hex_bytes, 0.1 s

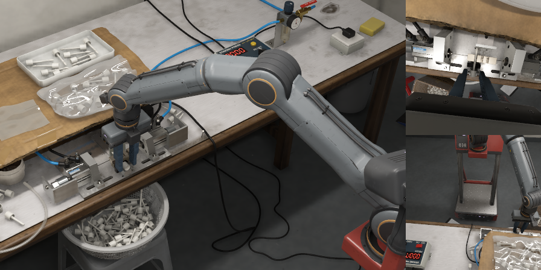R -177 1333 1369, -6 99 9, 79 0 61, 35. Camera 1383, 2 67 75, 100 -3 0

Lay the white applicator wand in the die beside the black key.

7D77EF78D8488A4809BAF
